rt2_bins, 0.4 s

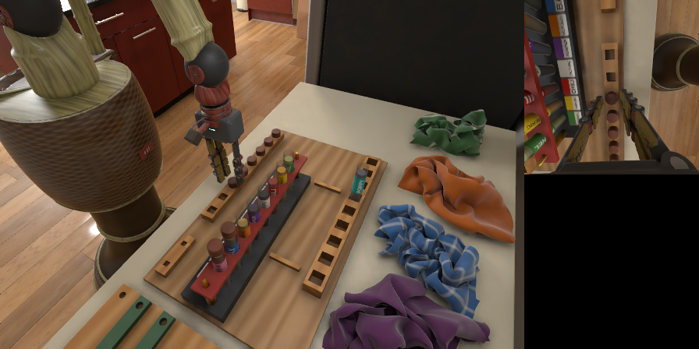R 499 -60 66, 6 -1 -100, -98 21 -6, 36. Camera 759 -543 595, -25 67 -70, 95 31 -4

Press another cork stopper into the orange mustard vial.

0 129 127 121 128 127 128 225
